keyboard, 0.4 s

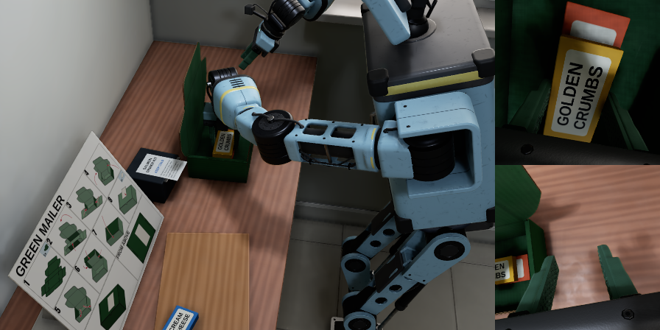R 6 966 1536, -58 81 5, 11 2 99, 44. L -48 1110 1328, 0 100 0, 99 0 -12, 55. Base. Camera 1982, 1 67 74, 100 -2 0

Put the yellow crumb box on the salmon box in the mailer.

L> z22
